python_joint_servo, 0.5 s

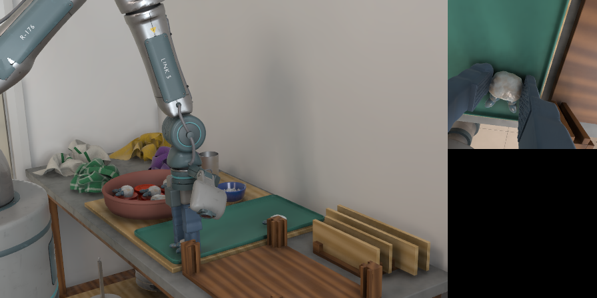R joints 12 38 127 -11 14 173, 443 -99 30, 0 -5 -100, 11 -99 5, 37. Torso joints 232. Base. Camera 49 -1374 622, 33 90 -28, 93 -36 -4
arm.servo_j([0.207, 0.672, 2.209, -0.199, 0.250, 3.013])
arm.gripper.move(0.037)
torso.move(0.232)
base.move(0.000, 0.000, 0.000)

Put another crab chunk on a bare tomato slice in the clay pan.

arm.servo_j([0.206, 0.657, 2.213, -0.191, 0.261, 3.007])
arm.gripper.move(0.035)
